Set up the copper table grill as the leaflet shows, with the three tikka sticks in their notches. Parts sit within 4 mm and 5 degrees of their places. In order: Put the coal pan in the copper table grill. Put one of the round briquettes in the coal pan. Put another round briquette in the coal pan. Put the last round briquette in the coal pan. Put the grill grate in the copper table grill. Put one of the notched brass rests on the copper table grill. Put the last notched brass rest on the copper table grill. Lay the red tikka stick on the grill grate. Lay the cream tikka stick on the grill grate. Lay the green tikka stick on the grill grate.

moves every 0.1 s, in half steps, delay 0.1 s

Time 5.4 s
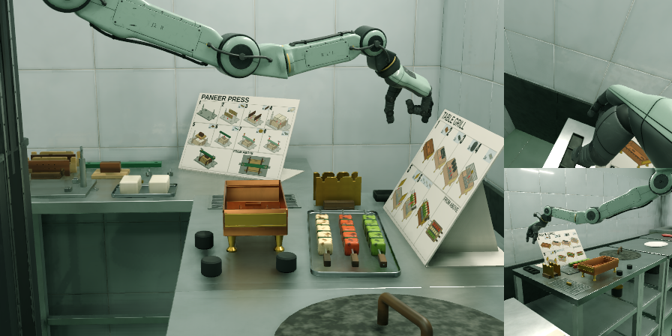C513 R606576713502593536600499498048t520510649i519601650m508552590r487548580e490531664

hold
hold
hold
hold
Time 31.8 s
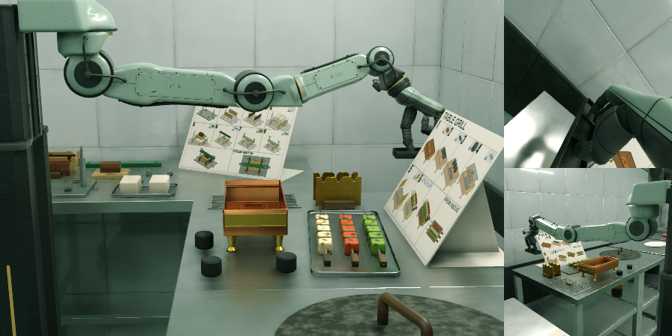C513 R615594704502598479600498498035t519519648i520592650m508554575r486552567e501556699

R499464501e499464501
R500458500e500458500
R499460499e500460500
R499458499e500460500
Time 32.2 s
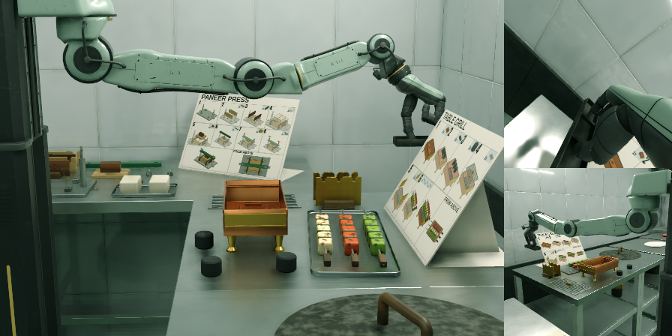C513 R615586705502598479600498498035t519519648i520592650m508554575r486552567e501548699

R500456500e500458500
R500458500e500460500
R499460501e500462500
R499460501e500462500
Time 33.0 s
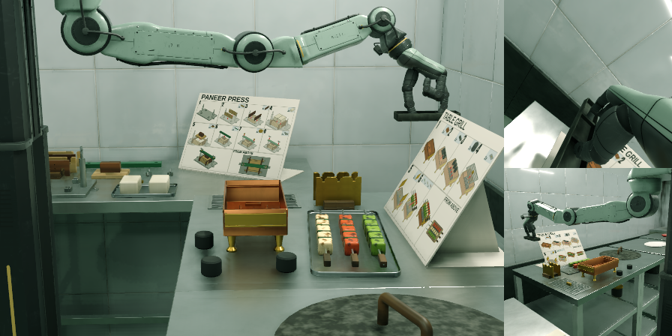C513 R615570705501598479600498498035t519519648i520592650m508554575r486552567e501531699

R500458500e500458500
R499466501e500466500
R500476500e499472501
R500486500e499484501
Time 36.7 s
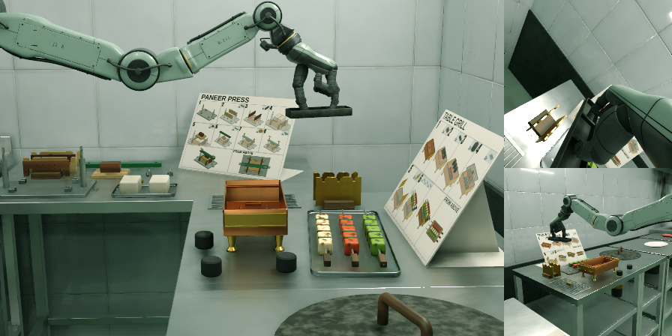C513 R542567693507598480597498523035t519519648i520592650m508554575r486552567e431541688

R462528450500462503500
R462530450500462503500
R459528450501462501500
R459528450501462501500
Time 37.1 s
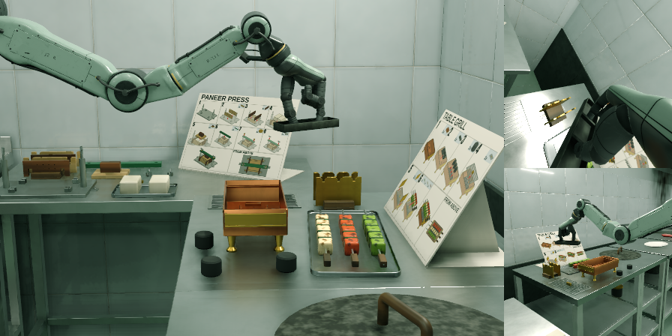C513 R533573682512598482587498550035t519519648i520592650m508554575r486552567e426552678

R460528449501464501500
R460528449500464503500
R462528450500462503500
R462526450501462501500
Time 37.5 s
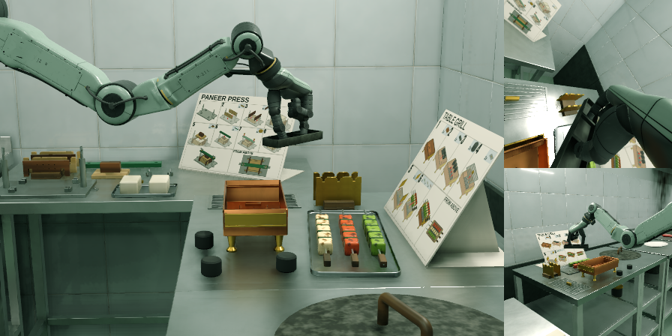C513 R525580672516598486570499572035t519519648i520592650m508554575r486552567e421559668

R459528450501462501500
R459528450501464501500
R460528449500464503500
R462528450499462501500
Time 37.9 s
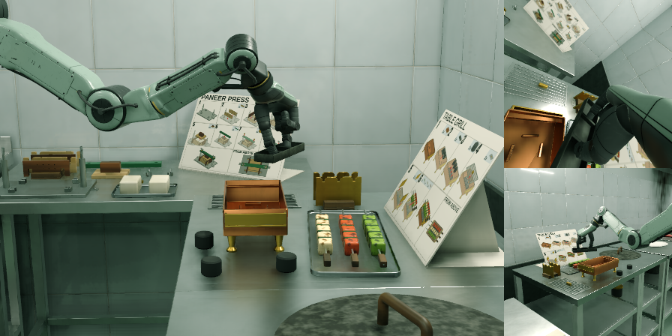C513 R516586661519598491547498588035t519519648i520592650m508554575r486552567e418561659

R462526450500462500500
R462528450500464503500
R462528450500464503500
R463526455500466503500
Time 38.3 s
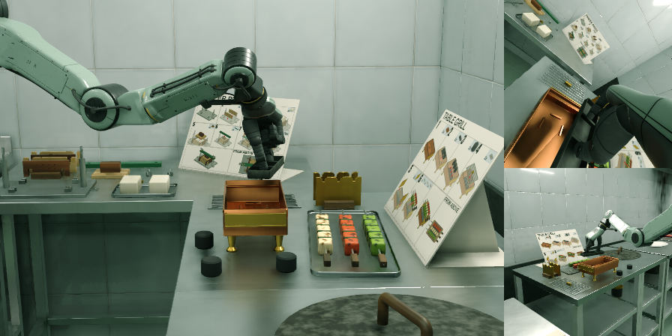C513 R508593650521598497520499598035t519519648i520592650m508554575r486552567e417559651

R468526459499468501500
R475528469499476501500
R484526482500486500500
R493516490
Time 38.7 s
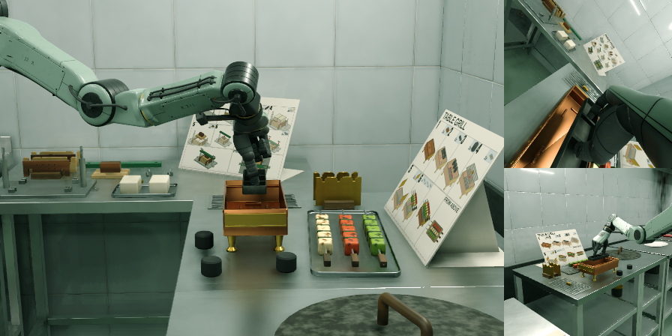C513 R501599643521598501499499600035t519519648i520592650m508554575r486552567e417555645

hold
R499500501499500501500
hold
hold
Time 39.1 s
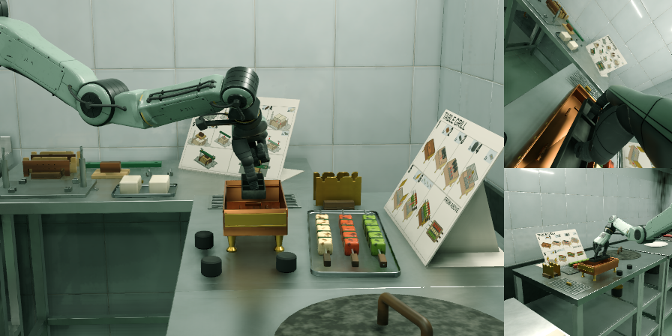C513 R501601642521598501497499600035t519519648i520592650m508554575r486552567e417555645

R501508501
R503522503500500503500
R503538503
R501546501
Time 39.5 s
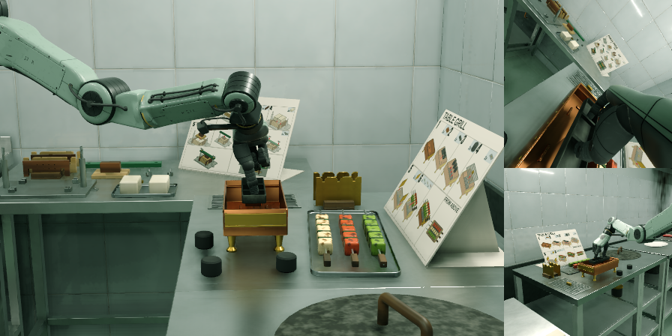C513 R501604642519598501497499600035t519519648i520592650m508554575r486552567e417555645

R499546501
R500540500
R500532500
R499522499
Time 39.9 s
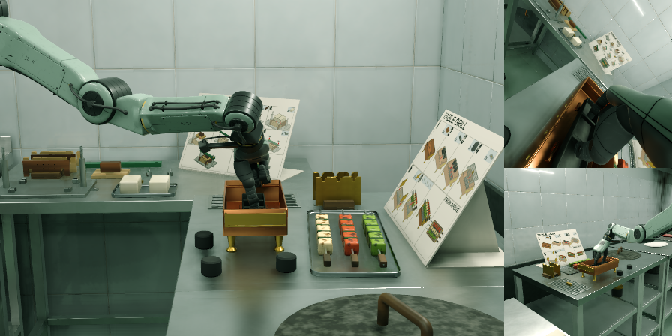C513 R501615642519598501497499600035t519519648i520592650m508554575r486552567e417555645

R497512500
hold
R500498500
hold
R500500500t501525495i503475495
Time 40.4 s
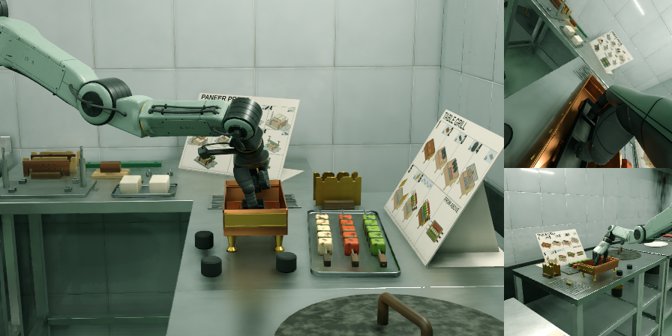C513 R501617642519598501497499600035t519519648i520592650m508554575r486552567e417555645

Rt500511499i501489499
Rt500499500i500501500
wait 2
Rt501500500i500501500
Rt500498500i500502500
Rt500494500i500506500m500499503r500499502
Rm500498508r500498506
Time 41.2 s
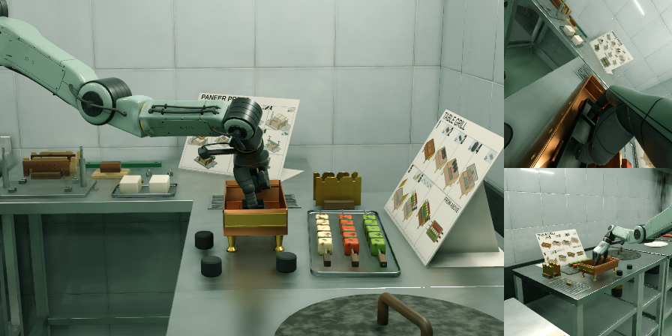C513 R501617642519598501497499600039t519516649i520595650m508554575r486552567e417555645

Rt500498500i500502500m500498509r500499506
Rm500499508r500499507
Rm500500506r500499506
Rt500501500r500498505
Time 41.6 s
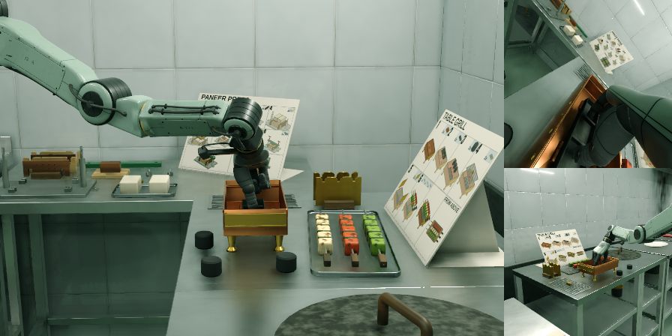C513 R501617642519598501497499600044t519512649i520599650m508552585r486550575e417555645

Rm500501502
hold
R500498500m500500501
R500486494
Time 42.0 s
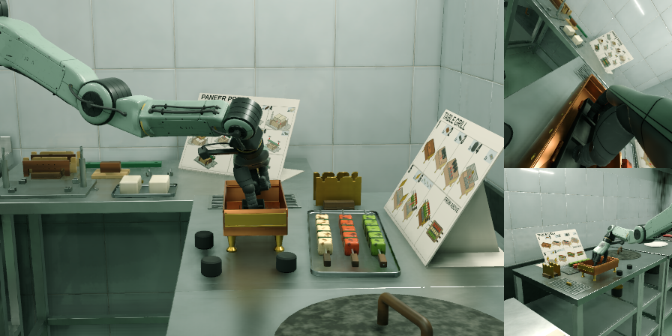C513 R501617642519598501497499600044t519513649i520599650m508553589r486548579e417555645

R497468486500502497500
R492450469500504494500
R483438449501506493500
R477430435503508492500
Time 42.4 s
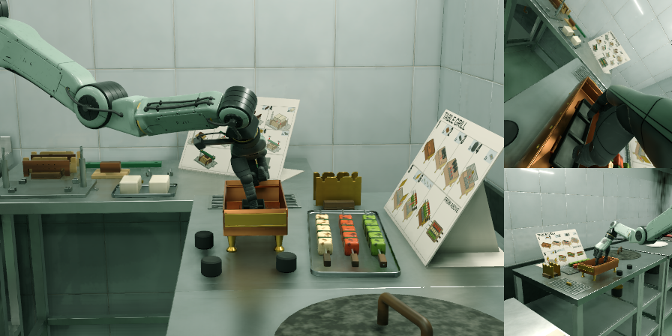C513 R500609637522598500499500600043t519513649i520599650m508552590r486548579e415557643

R468434428501510490500
R453456439500510489500
R439480456500510489500
R431500470500510489500
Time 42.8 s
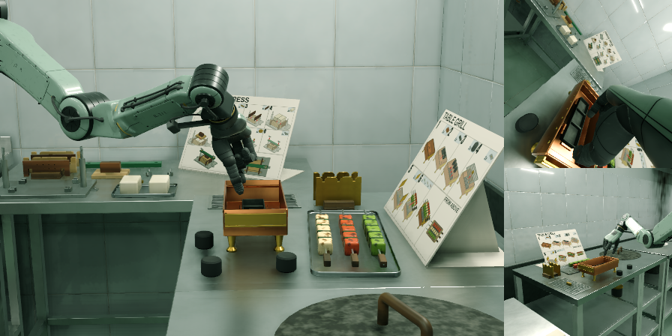C513 R492597624531595499507499600043t519513649i520599650m508552590r486548579e408562637

R424526486500510489500
R422550499500510492500
R439568504500506494500
R460576503501504496500
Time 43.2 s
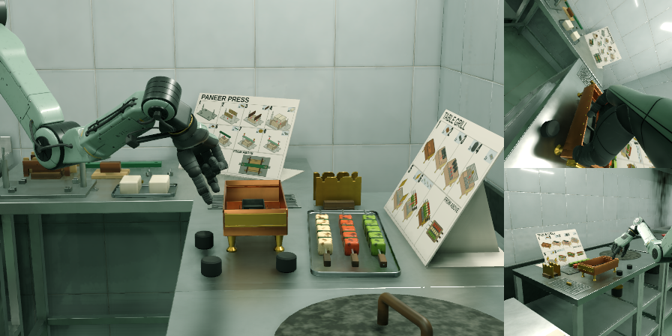C513 R476603621538592496514499599043t519513649i520599650m508552590r486548579e392579639

R480566503
R493546501
R500522500
hold
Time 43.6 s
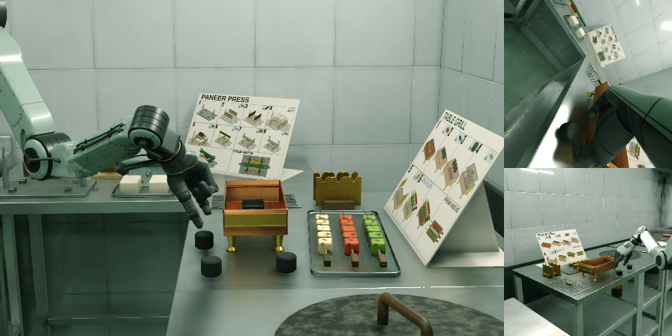C513 R472616621539592496515498599043t519513649i520599650m508552590r486548579e384586642

hold
R499500501
hold
hold
R500510500t500504500i500497500
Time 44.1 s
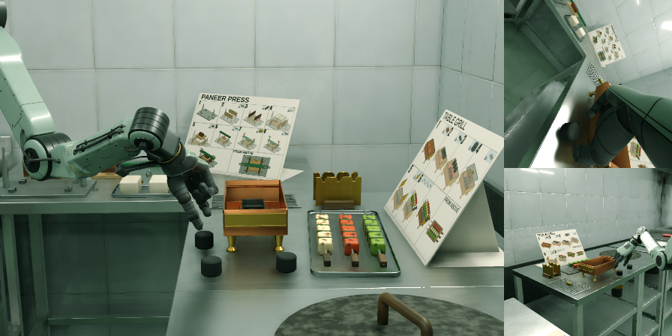C513 R472616621539592496515498599043t519513649i520599650m508552590r486548579e384586642

R500522500t500505500i500496500
R499532501t501515499i501485499m500500497r500501498
R500536500t500501500i500498500m500501500r500501500
R500532500t500498500m500500501r500500501
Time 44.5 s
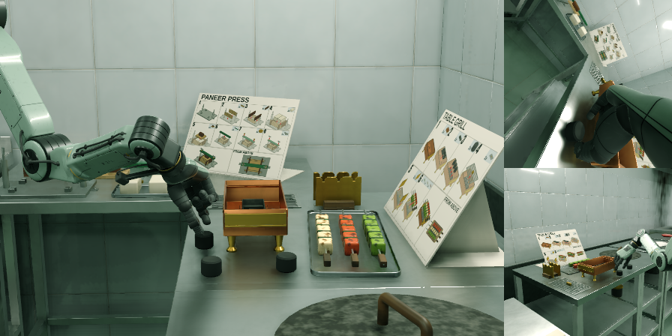C513 R472621621539592496515498599029t520523648i520589650m508552588r486549578e384587643

R500524500
R500512500
R499504501
hold
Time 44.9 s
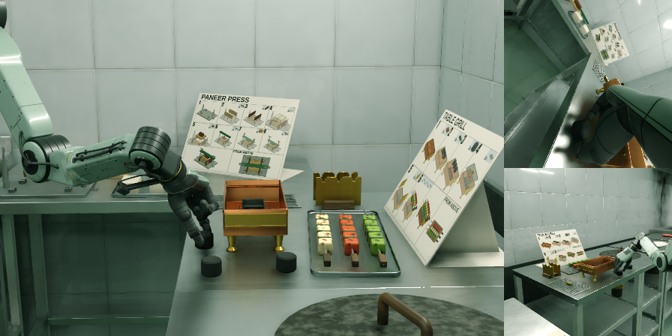C513 R472625621539592496515498599036t519518648i520594650m508552590r486548580e383588644

hold
Rt500502500i500498500
Rt500506500i500495500
Rt500509500i500492500
Rt500510500i500490500
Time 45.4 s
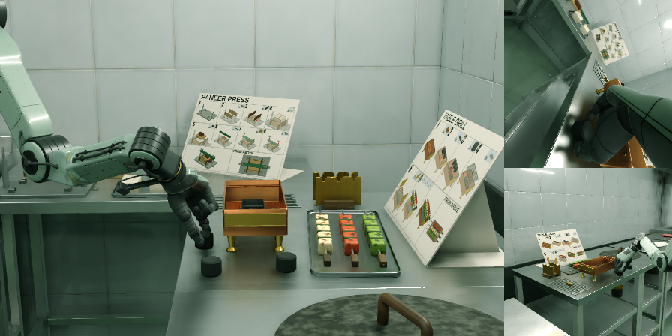C513 R472626621539592496515498599031t519522649i520591650m508552590r486548580e383588644

Rt500502500i500497500
Rt501508498i501491498m500500498r500500499
Rt502522495i503477494m500500496r500500496
Rt503535489i505465488
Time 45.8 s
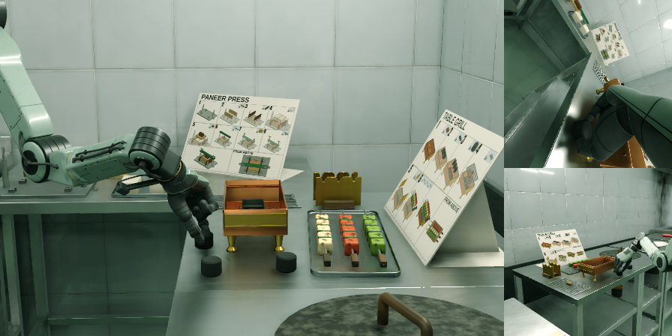C513 R472626621539592496515498599021t520528648i520584650m508552588r486548579e383588644

Rt503536488i506465487m500500496r500500496
Rt503538487i506464487m500500496r500500497
R500498500t504538487m500500496r500500497
R500488500t504537487m500500496r500501497
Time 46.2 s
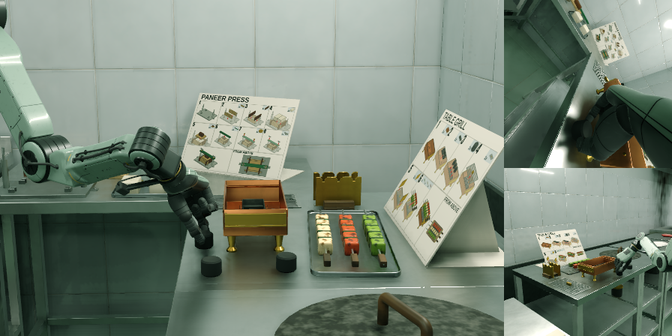C513 R472626621539592496515498599019t519529648i520583649m508552583r486548574e383588644

R500476500t504535488i506466488m500500496r500501497
R500462500t503532489i505468489m500500496r500501497
R500456500t503530491i505470490r500501497
R500460500t503529491i505472491m500501498
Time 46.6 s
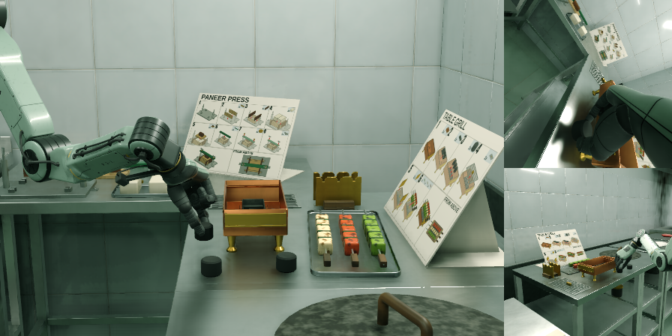C513 R472619621539592496515498599019t519529648i520583650m508552578r486550570e383587643

R500472500t503528492r500501498
R500486500t503527492i504473492m500501499r500502499
R500496500m500501499
Ri503474492
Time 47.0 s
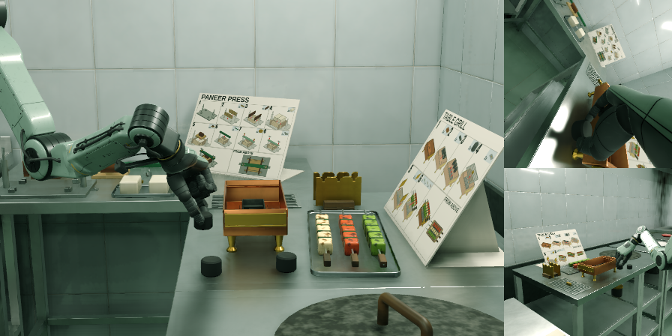C513 R472614621539592496515498599020t519529648i521583650m508554576r486552568e384586642

Rt503526493
R500496503
R501482507500504500500
R501468516500508500500
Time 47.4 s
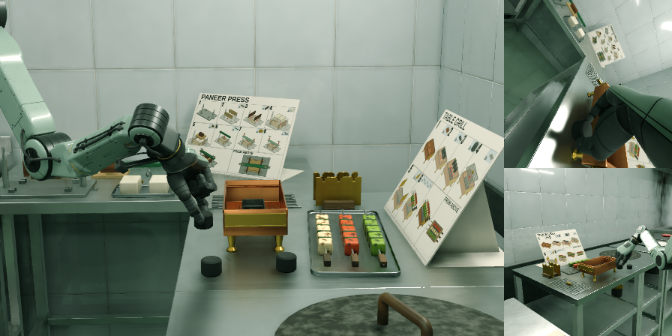C513 R472613622539592496516498599021t520529648i520583650m508554576r486552568e385586642

R503452537500518500500
R504440555500528500500t503528492i505473492
R507440564500532500500
R510446566500534500500
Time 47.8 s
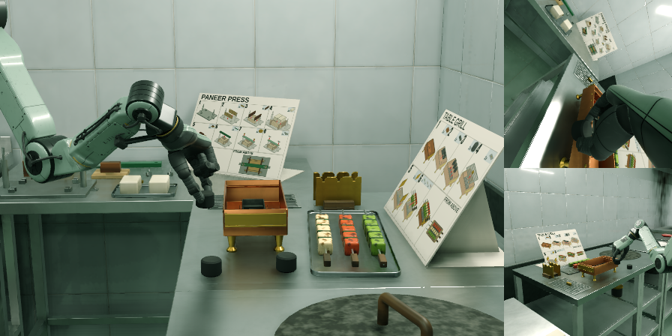C513 R473602630538592489532498595021t520529648i521583650m508554576r486552568e384589647

R516452564500536500500
R521458558500536500500
R527468555501536499500
R534476551501536499500
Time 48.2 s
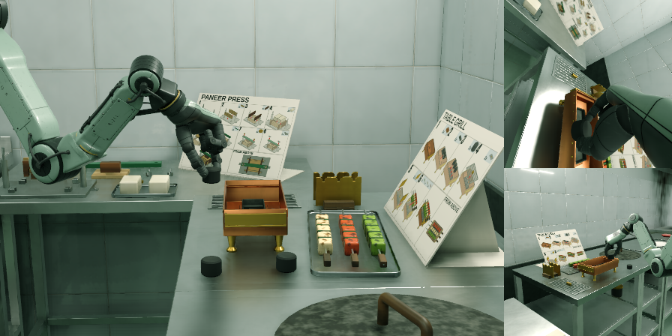C513 R477592643533592479557499582020t520529648i522583650m508554576r486552568e384591655

R541488544500536500500
R548498537499534499500
R555510530499534499500
R561520524500536497500
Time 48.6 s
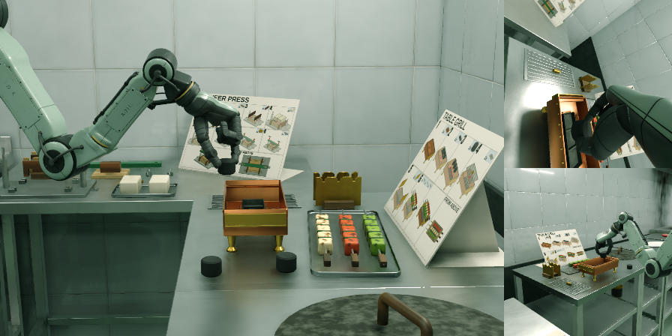C513 R486590652526592471577498564020t520529648i522583650m508554576r486552568e387591664

R561526521500534497500
R555526518499528499500
R538526513499520499500
R521526507499512499500
